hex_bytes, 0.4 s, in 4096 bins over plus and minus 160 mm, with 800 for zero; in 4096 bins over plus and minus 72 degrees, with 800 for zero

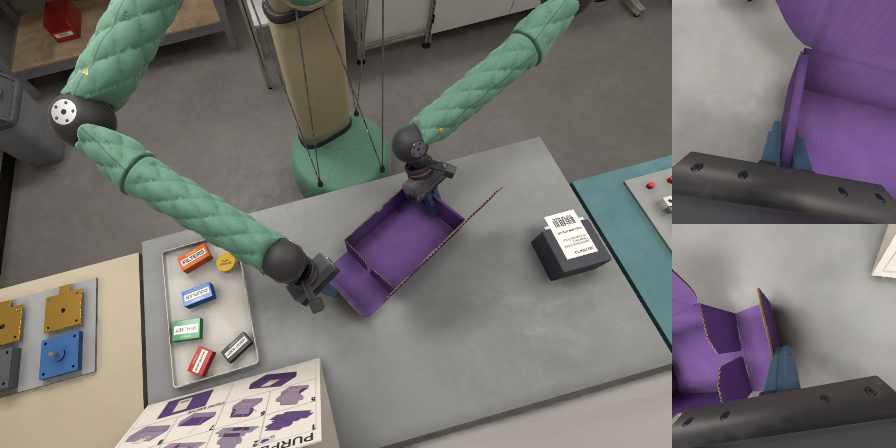R -77 890 221, 41 91 -9, -72 26 -65, 0. L 196 923 454, 38 83 -41, -74 0 -68, 9. Base. Camera 1802, -7 91 41, 100 8 0

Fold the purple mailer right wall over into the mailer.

7E8808937800800800FFF7FE8017F9800800800F408007FE7FE
